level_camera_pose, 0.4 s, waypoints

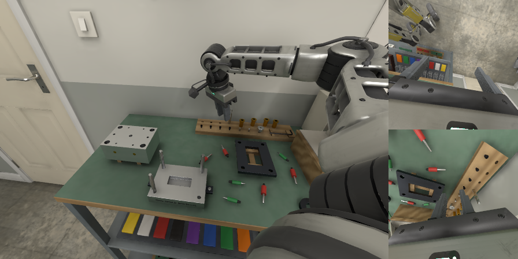R 108 301 501, 26 96 14, -48 0 88, 30. L -388 218 -25, 0 100 0, -99 0 11, 110. Base. Head -40 36. Camera 441, 0 59 81, 100 0 0
R527575375526596514452500588030 L403555244500600500401500511110 B500500500 E500500

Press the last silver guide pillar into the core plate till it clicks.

R541577405527596511461500592030
